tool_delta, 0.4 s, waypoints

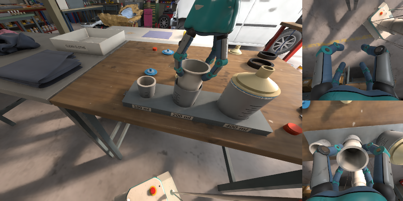R 104 122 227, -1 100 0, 44 0 -90, 62, tips 0 -38 123, 37 0 123, 0 37 123, -37 0 123. L -453 32 38, 0 100 0, 93 0 36, 58, tips 0 35 123, 35 0 123, 0 -36 123, -36 0 123. Base. Head -21 46. Camera 249, 0 72 69, 100 0 0

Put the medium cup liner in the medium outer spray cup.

R500501531500500500485t500503499i494502499m500492499r506502499 L500500500500500500501t500500500i500500500m500500500r500500500
